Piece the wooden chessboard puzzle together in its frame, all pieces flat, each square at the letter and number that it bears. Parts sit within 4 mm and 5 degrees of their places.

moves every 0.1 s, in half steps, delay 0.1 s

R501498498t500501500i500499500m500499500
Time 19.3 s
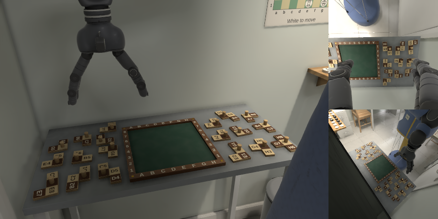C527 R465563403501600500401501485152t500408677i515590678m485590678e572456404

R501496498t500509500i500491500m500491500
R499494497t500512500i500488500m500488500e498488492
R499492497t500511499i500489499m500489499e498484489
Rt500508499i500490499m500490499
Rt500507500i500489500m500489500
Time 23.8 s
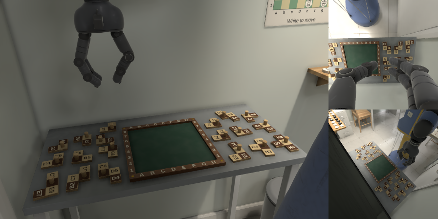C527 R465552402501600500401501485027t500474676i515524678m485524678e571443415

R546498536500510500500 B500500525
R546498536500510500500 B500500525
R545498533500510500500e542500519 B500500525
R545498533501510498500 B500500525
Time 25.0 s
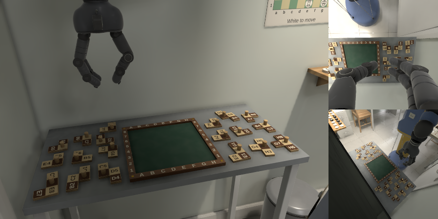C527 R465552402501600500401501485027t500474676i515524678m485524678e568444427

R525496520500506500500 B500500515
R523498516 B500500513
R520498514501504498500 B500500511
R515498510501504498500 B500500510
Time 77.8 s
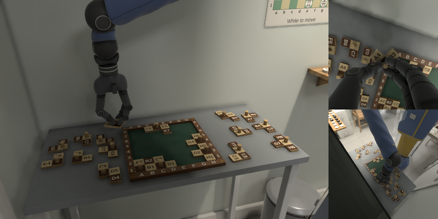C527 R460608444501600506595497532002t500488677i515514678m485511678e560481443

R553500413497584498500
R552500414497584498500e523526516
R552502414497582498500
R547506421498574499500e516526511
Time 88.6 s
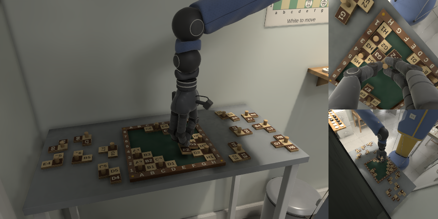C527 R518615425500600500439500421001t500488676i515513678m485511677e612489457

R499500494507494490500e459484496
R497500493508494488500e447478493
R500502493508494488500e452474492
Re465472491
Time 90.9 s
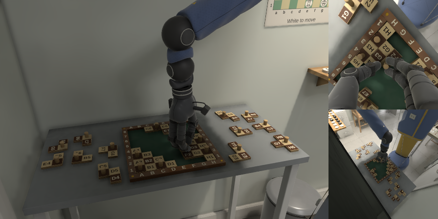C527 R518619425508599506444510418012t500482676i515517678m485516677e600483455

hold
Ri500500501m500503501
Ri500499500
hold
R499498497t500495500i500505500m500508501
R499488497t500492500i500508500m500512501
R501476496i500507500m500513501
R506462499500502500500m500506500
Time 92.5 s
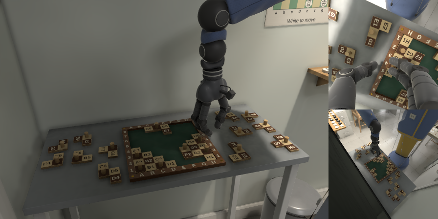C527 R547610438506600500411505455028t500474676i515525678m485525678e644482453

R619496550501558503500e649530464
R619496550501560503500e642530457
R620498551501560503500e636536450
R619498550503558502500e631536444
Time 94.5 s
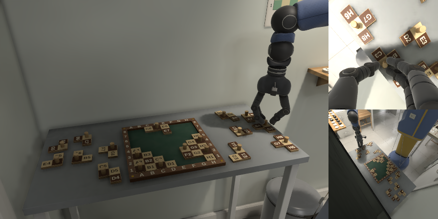C527 R599619461500600500409500542012t500481676i515516678m485516678e697499433

Rt500504500i500495500m500494500
Rt500506500i500495500m500494500
Rt500506500i500495500m500494500
Rt500501500i500495500m500499500
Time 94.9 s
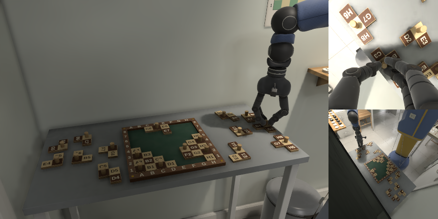C527 R599619461500600500409500542003t500485677i515512678m485510679e697499433

Rt500502498i500498499m500498498
Rm500498498
hold
R499496497
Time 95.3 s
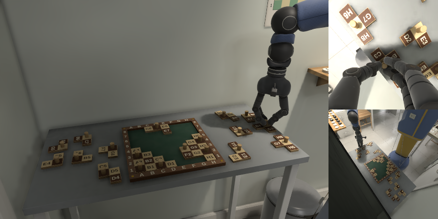C527 R599619461500600500409500542002t500486676i515511678m485510678e697499433

R499486497
R499472497
R495456497
R486448493e498480499
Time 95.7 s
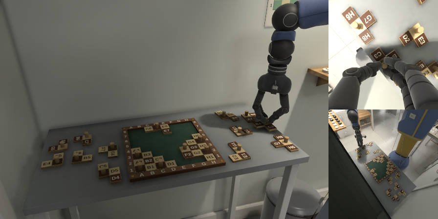C527 R599615461500600500409500542002t500486676i515511678m485510678e698498432

R458454483e473470515
R429466476
R398482464
R380494459e393474557
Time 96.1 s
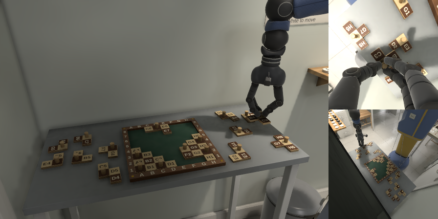C527 R585608456500600500409500542002t500486676i515511678m485509678e687492438

R371498455500502500500e381472556
R371496455e380478551
R372496453e377482544
R371496455e376484539
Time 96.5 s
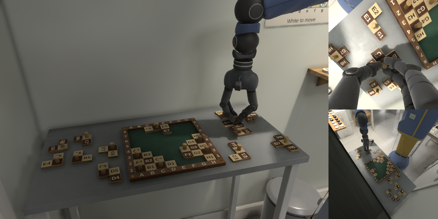C527 R559608447501600501410500543002t500486676i515511678m485509678e659485449

R371498455e375490533
R371496455499502502500e373494526
R374496454e373496519
R371496455e372500514
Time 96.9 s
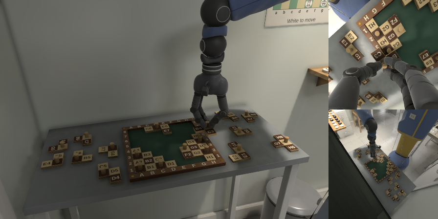C527 R532608438501600500410501544002t500486676i515511678m485509678e630483455

R371496455e373500508
R374498454e375504501
R379498458e381506496
R389502460501502503500e394510492
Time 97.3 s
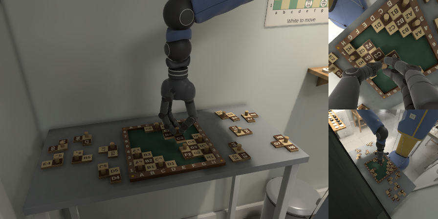C527 R506608429501600500410501544002t500486676i515511678m485509678e602482455

R418514471e424516494
R452526482
R481526492
R495522497
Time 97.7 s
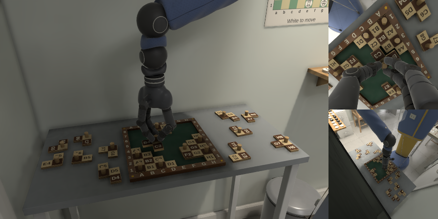C527 R494612425501600500411500545002t500486676i515511678m485509678e590484453

R499512497
hold
hold
hold
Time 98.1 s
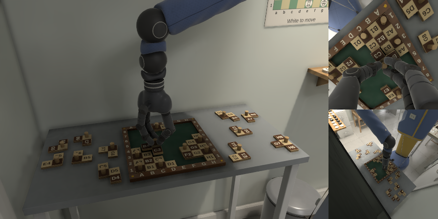C527 R494615425500600500411500545002t500486676i515511678m485509678e589487454

hold
hold
R501498498
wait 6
R497498501500498500500
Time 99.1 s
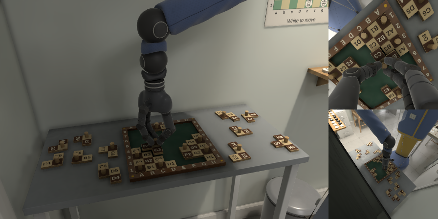C527 R494615425500600500411500545002t500486676i515511678m485509678e589487454

R496498502500496500500
hold
R498500499500498500500
R498502499
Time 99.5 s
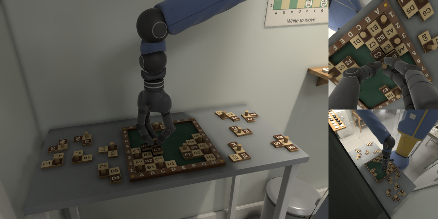C527 R493615426500600500410500543002t500486676i515511678m485509678e589487454

R499504497
R499508497
R499510497
R498508496
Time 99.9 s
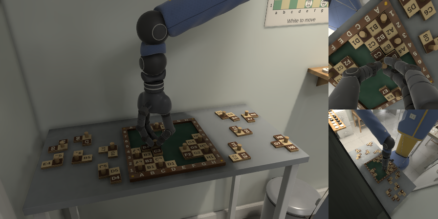C527 R493617426500600500410500543002t500486676i515511678m485509678e589488454

R499506494
R499504494
hold
R499500497
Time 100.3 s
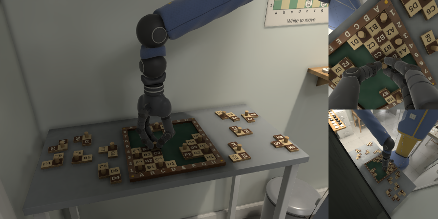C527 R493618425500600500410500543002t500486676i515511678m485509678e588489454

hold
R499498497
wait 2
Rt500501500i500501500m500501500
Rt500498500i500504500m500504500
Rt500496500i500506500m500507500
hold
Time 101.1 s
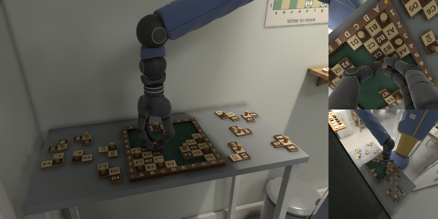C527 R493618425500600500410500543005t500485676i515513678m485512678e588490454

Rm500505500
Rm500502500
hold
hold
R499486497t500492500i500508500m500507500
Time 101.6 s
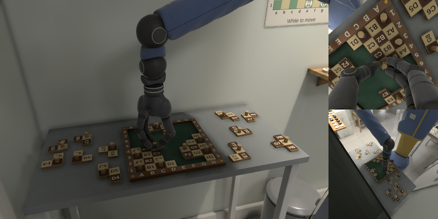C527 R493618425500600500410500543013t500482676i515517678m485517678e588490454

R499474497
R492462497e496480495
R481460499m500503500e484476491
R447468503500502500500e457484488
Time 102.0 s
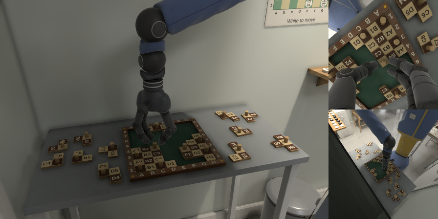C527 R491612425500600500410500543027t500474676i515524678m485524678e588485453

R416480505500506500500e428498482
R388492508501506498500e399510474
R375496509500506500500e391514468
R385502506500506500500
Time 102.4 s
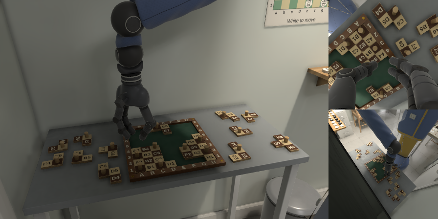C527 R470610427501600499411501546028t500474676i515525678m485524678e569485448

R409506505502506501500
R444510503
R477510501
R496508499
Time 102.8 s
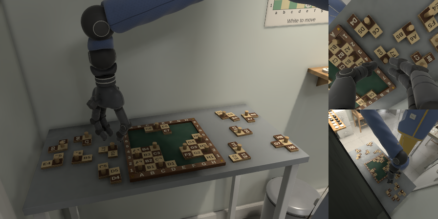C527 R457612428501600500413501549028t500474676i515525678m485524678e557488444

hold
hold
hold
R496506495t500504500i500495500m500495500
R496514495
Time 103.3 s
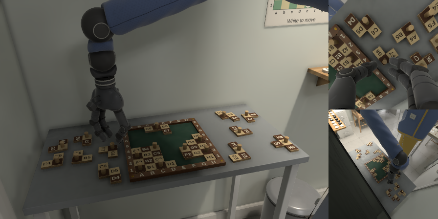C527 R457613428500600500413500549028t500474676i515525678m485524678e557489444

R495522497t500504500i500495500m500495500
R498524499t500504500i500495500m500495500
R499522497t500504500i500495500m500495500
R501512496t500504500i500495500m500495500e496508499
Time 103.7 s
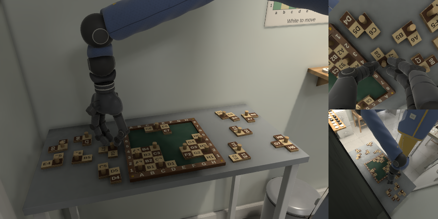C527 R456618428500600500413500549016t500479676i515518678m485518678e556493444

R499504497t500504500i500494500m500495500
Rt500504500i500495500m500495500
Rt500504500i500494500m500495500
Rt500504500i500494500m500495500
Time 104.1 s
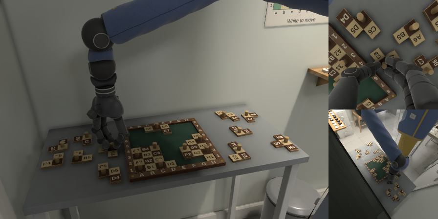C527 R456620428500600500413500549006t500484676i515512678m485512678e556493444

Rt500499500m500498500
Rt500502499i500499499m500499499
Rm500499499
Rt500504499i500499499m500497499
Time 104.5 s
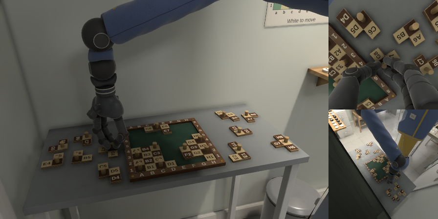C527 R456620428500600500413500549003t500485676i515509678m485511678e556493444

R499496497
R499486497
R499472497
R503456499500498500500
